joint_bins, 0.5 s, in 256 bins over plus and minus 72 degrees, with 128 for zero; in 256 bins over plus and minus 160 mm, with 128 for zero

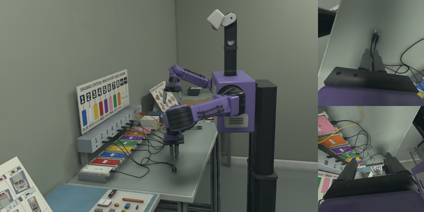R joints 150 114 49 127 -30 -116 -12, 361 -330 241, 12 56 -82, -98 21 0, 84. L joints 90 45 71 131 -75 -90 37, 336 109 63, 0 0 -100, 98 21 0, 13. Torso joints 831. Base. Camera 261 1574 691, 9 -97 -24, -100 -8 -5

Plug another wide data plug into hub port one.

128 128 128 128 128 128 128 227 123 124 124 124 119 133 130 35 128 128 128 128
